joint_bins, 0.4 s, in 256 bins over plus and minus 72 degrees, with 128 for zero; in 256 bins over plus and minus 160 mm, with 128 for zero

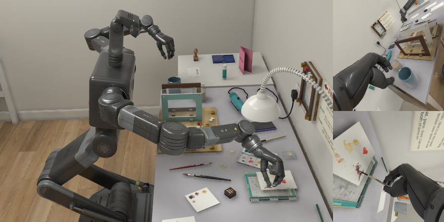R joints 99 45 -104 76 33 -74 42, 662 -443 84, -4 -69 -72, 99 -13 7, 3, tips 15 36 125, 24 53 125, 6 55 125, -10 40 64, -21 39 58. L joints 97 130 -76 119 141 -67 -57, 259 441 217, 22 -20 -96, -71 64 -29, 22, tips 15 -28 124, 24 -65 125, 6 -65 125, -10 -41 66, -21 -39 60. Torso joints 183. Base. Camera 350 -1572 1117, -5 85 -53, 100 2 -5

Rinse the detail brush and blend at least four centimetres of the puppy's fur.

128 126 129 124 129 129 126 0 128 128 128 128 128 128 128 128 128 128 128 128 128 128 128 128 128 128 128 128 128 128 58 128 128 128 128 128 128 128 128 128 128 128 128 128 128 128 128 128 128 128
